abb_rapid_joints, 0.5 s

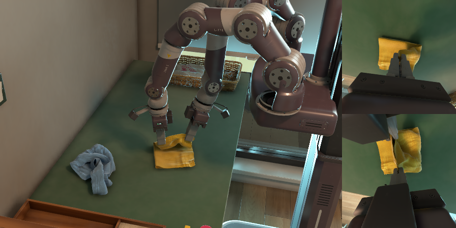R joints -46 40 39 98 27 -15 -1, 342 69 866, 28 13 -95, 35 -94 -2, 3. L joints -9 42 43 75 13 24 -164, 434 107 862, -7 -9 -99, 33 -94 6, 8. Torso joints 803. Base. Camera 127 1312 1744, 19 -83 -53, -97 -24 2
T_ROB_R: MoveAbsJ [-46.4,39.6,38.5,98.2,26.6,-14.7,-0.8], vmax, fine, tool0;
T_ROB_R: g_MoveTo 2.5;
T_ROB_L: MoveAbsJ [-9.3,41.6,42.6,75.4,13.4,24.0,-163.8], vmax, fine, tool0;
T_ROB_L: g_MoveTo 8.5;
Set_torso [803.1];
Set_base [0.0,0.0,0.0];

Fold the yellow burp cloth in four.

T_ROB_R: MoveAbsJ [-51.8,48.4,33.0,95.2,36.3,-15.6,-6.8], vmax, fine, tool0;
T_ROB_R: g_MoveTo 0.0;
T_ROB_L: MoveAbsJ [-4.0,43.3,46.8,72.3,18.0,22.4,-173.0], vmax, fine, tool0;
T_ROB_L: g_MoveTo 4.8;
Set_torso [794.6];
